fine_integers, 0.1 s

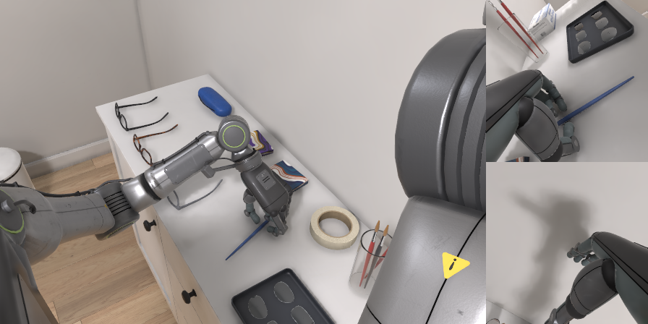R 671 48 742, 16 3 -99, 99 3 16, 114, tips 18 -13 147, 25 124 148, 5 125 149, -15 125 145, -33 123 122. L 583 345 -3, 0 0 -100, -29 96 0, 12, tips 21 -34 128, 21 -77 129, 8 -52 88, -12 -48 78, -26 -46 71. Camera 211 -169 783, 38 63 -67, 86 -51 0
67073,4751,74157,21137,21839,1956,11420,1774,-1266,14698,2509,12408,14843,469,12464,14913,-1493,12508,14473,-3342,12295,12239,58313,34504,-333,-4556,31056,58,1197,2067,-3440,12807,2073,-7653,12937,760,-5179,8803,-1170,-4790,7839,-2574,-4635,7068

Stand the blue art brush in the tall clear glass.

67121,4749,74132,21142,21839,1952,11420,1773,-1264,14699,2510,12406,14843,469,12463,14914,-1494,12507,14473,-3342,12295,12239,58315,34550,-564,-4561,31058,80,1085,2067,-3640,12807,2073,-7553,13037,757,-5182,8817,-1173,-4784,7770,-2471,-4618,6991
